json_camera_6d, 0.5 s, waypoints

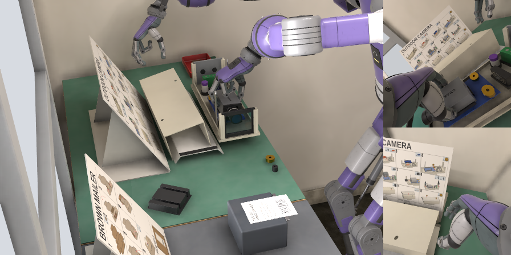R -128 -227 1999, 33 93 15, -94 32 6, 52, tips 15 13 124, 24 80 125, 7 81 125, -10 41 66. L 109 -82 1814, 2 89 46, 97 -12 19, 50, tips 15 -15 124, 23 -80 126, 6 -80 125, -10 -43 55. Base. Camera 959, -6 -85 -53
{"right": {"position": [-0.128, -0.227, 1.999], "rotation": [-0.002, 0.163, -0.987, -0.944, 0.324, 0.055], "gripper": 0.052, "thumb": [0.015, 0.013, 0.124], "index": [0.024, 0.080, 0.125], "middle": [0.007, 0.081, 0.125], "ring": [-0.010, 0.041, 0.066]}, "left": {"position": [0.109, -0.082, 1.814], "rotation": [-0.224, -0.446, 0.867, 0.974, -0.118, 0.191], "gripper": 0.050, "thumb": [0.015, -0.015, 0.124], "index": [0.023, -0.080, 0.126], "middle": [0.006, -0.080, 0.125], "ring": [-0.010, -0.043, 0.055]}, "base": [0.000, 0.000, 0.000]}

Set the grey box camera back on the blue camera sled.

{"right": {"position": [-0.128, -0.227, 1.999], "rotation": [-0.002, 0.163, -0.987, -0.944, 0.325, 0.056], "gripper": 0.052, "thumb": [0.015, 0.013, 0.124], "index": [0.024, 0.081, 0.125], "middle": [0.007, 0.081, 0.125], "ring": [-0.010, 0.041, 0.065]}, "left": {"position": [0.109, -0.083, 1.813], "rotation": [-0.224, -0.446, 0.867, 0.974, -0.118, 0.191], "gripper": 0.035, "thumb": [0.019, -0.049, 0.115], "index": [0.023, -0.065, 0.123], "middle": [0.007, -0.066, 0.122], "ring": [-0.010, -0.043, 0.056]}, "base": [0.000, 0.000, 0.000]}
